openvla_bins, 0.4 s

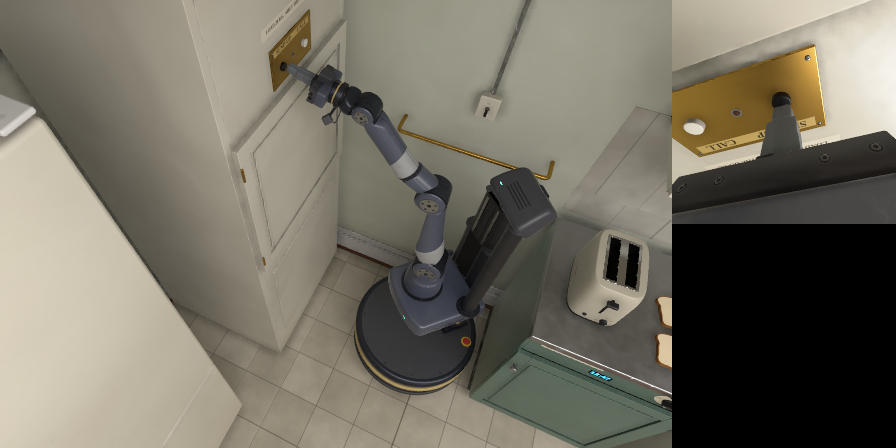R -114 -408 1163, -88 -48 2, -42 74 -52, 0. Camera 1389, 1 -57 -82

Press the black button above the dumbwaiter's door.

121 125 130 128 128 128 1
